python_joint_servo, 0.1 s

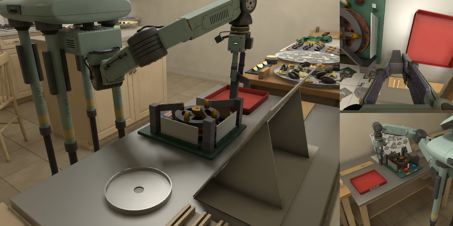R joints 19 114 -75 85 -66 106 -119, 673 243 171, -1 0 -100, -21 98 0, 26. Torso joints 553. Base. Camera 1114 -643 445, -60 70 -40, 76 64 -2
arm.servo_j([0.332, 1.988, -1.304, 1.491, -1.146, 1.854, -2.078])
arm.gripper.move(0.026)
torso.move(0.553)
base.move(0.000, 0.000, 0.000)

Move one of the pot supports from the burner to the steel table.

arm.servo_j([0.202, 1.960, -1.380, 1.314, -1.235, 1.839, -2.211])
arm.gripper.move(0.015)
